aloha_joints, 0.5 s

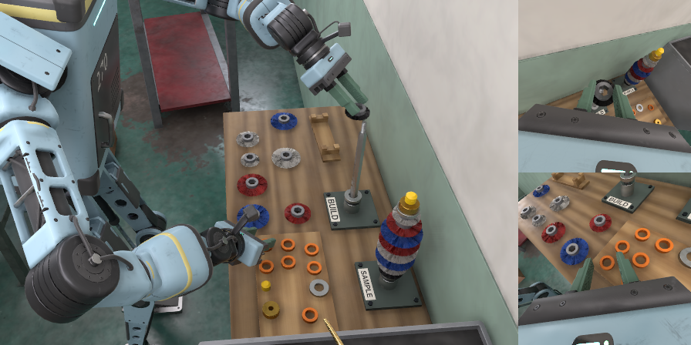R joints 62 63 -100 107 7 -5 -129, 407 -219 60, 49 62 -62, 78 -62 0, 42. L joints 80 8 -69 82 37 -62 -140, 611 -82 323, 66 -41 -62, -53 -85 1, 31. Torso joints 508. Base. Camera 412 -938 971, -1 71 -70, 100 -1 -2
[1.405, 0.140, -1.204, 1.426, 0.647, -1.086, -2.447, 0.29, 1.084, 1.101, -1.752, 1.862, 0.130, -0.086, -2.253, 0.38, 0.508, 0.000, 0.000, 0.000]

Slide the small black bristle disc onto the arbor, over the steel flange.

[1.354, 0.094, -1.240, 1.299, 0.600, -0.971, -2.464, 0.20, 1.047, 1.062, -1.723, 1.819, 0.115, -0.085, -2.249, 0.38, 0.508, 0.000, 0.000, 0.000]
